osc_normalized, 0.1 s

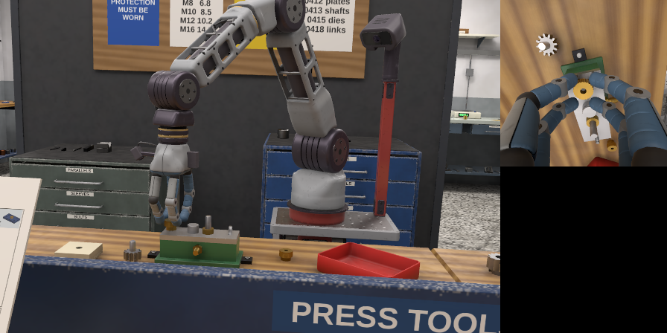R 771 -315 87, 1 -1 -100, -98 20 -1, 14, tips 18 -15 147, 18 15 147, -18 15 147, -18 -15 146. Camera 1750 -81 363, -98 -8 -17, -9 100 3

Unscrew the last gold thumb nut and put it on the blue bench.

[-0.002, 0.000, -0.009, 0.001, -0.001, -0.062, 0.78, 0.000, 0.000, 0.000, 0.000, 0.000, 0.000, 0.000, 0.000, 0.000, 0.000, 0.000, 0.000]
